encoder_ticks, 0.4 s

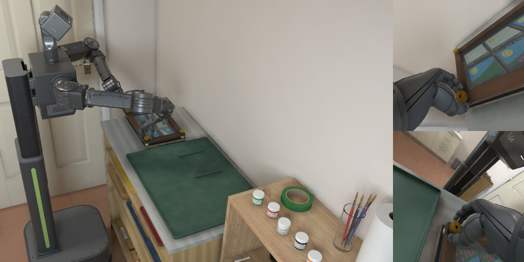R joints 90 32 -119 82 130 -78 -122, 440 -149 897, 0 0 -100, -93 36 0, 30, tips 13 18 104, 20 60 105, 5 60 105, -8 34 55, -18 33 50. L joints 85 45 -117 127 31 -80 114, 442 160 897, 0 0 -100, -96 -28 0, 29, tips 13 -18 104, 20 -60 105, 6 -60 105, -8 -34 55, -18 -33 50. Torso joints 768. Base. Camera -143 -1773 2000, 40 75 -52, 90 -44 6
3069,2407,696,2983,3522,1161,657,30,13,18,104,20,60,105,5,60,105,-8,34,55,-18,33,50,3013,2561,715,3492,2400,1133,3344,29,13,-18,104,20,-60,105,6,-60,105,-8,-34,55,-18,-33,50,768,0,0,2048

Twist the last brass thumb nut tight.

3068,2439,701,3006,3533,1211,727,16,14,29,103,19,53,104,5,53,104,-8,34,54,-18,33,50,3028,2591,697,3502,2375,1204,3264,5,13,-28,103,20,-54,105,6,-55,104,-8,-34,55,-18,-33,50,768,0,0,2048
